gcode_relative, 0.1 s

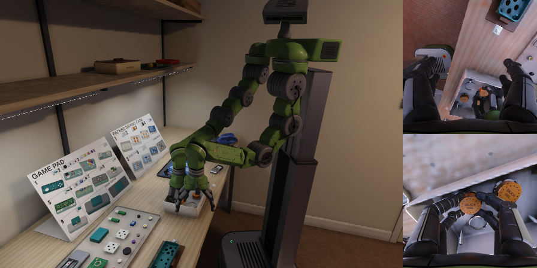R 509 162 23, 0 0 -100, -62 -78 0, 17, tips 19 -16 146, 18 17 146, -18 18 146, -18 -17 146. L 445 331 115, 0 -1 -100, 100 -2 1, 125, tips 18 71 147, 18 -70 147, -18 -70 147, -18 71 147. Base. Camera 515 1130 730, -10 -93 -35, -100 9 3

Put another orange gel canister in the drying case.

T1 G91 G1 X0.0 Y0.0 Z0.0 A0.0 B0.0 C0.0 S2.1
T1 M100 (thumb) 1.0 -7.1 3.2
T1 M100 (index) 0.0 10.2 4.3
T1 M100 (middle) 0.0 8.3 4.5
T1 M100 (ring) 0.0 -8.8 4.2
T2 G91 G1 X0.0 Y0.0 Z0.0 A0.0 B0.0 C0.0 S125.4
